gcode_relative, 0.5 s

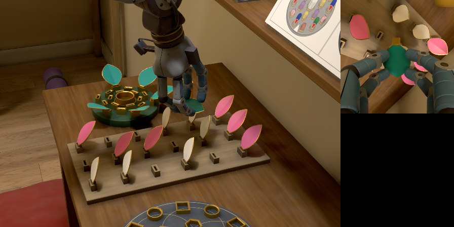R 456 -648 127, 3 -28 -96, 61 -76 24, 24, tips 18 -20 147, 18 20 146, -18 20 146, -18 -21 147. Base. Camera -421 -296 678, 80 -29 -52, -34 -94 0

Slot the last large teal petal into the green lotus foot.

G91 G1 X69.9 Y46.4 Z4.6 A17.0 B-2.6 C-44.6 S9.3
